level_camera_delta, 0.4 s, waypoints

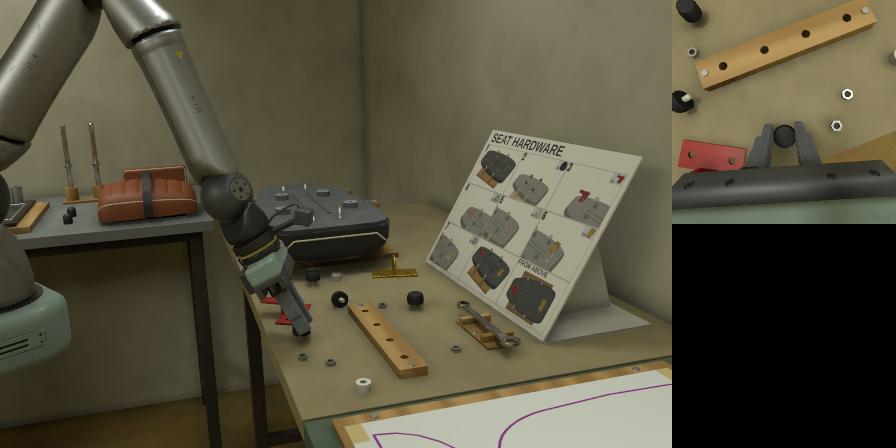R -66 388 931, 45 89 -2, -3 0 -100, 24. Base. Camera 418, -1 25 97, 100 4 0

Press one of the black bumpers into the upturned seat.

R492442539496495497476 B500500500
